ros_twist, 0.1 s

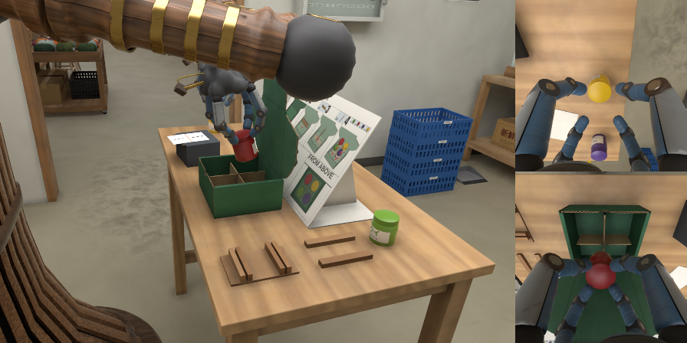R 520 -2 188, 27 -1 -96, 68 71 18, 49, tips 0 -36 178, 34 0 177, 0 33 177, -34 0 177. L 585 543 124, 0 0 -100, -71 71 0, 75, tips 0 47 179, 47 0 179, 0 -48 179, -47 0 179. Base. Camera 255 -880 505, 31 85 -42, 95 -32 4

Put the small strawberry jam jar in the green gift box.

right_twist: {linear: {x: 0.008, y: 0.108, z: -0.003}, angular: {x: 0.02, y: -0.01, z: -0.04}}
right_gripper: {position: 0.035}
right_thumb: {thumb_x: 0.000, thumb_y: 0.000, thumb_z: 0.000}
right_index: {index_x: 0.000, index_y: 0.000, index_z: 0.000}
right_middle: {middle_x: 0.000, middle_y: 0.000, middle_z: 0.000}
right_ring: {ring_x: 0.000, ring_y: 0.000, ring_z: 0.000}
left_twist: {linear: {x: 0.000, y: 0.000, z: 0.000}, angular: {x: 0.00, y: 0.00, z: 0.00}}
left_gripper: {position: 0.075}
left_thumb: {thumb_x: 0.000, thumb_y: 0.000, thumb_z: 0.000}
left_index: {index_x: 0.000, index_y: 0.000, index_z: 0.000}
left_middle: {middle_x: 0.000, middle_y: 0.000, middle_z: 0.000}
left_ring: {ring_x: 0.000, ring_y: 0.000, ring_z: 0.000}
cmd_vel: {linear: {x: 0.000, y: 0.000}, angular: {z: 0.00}}
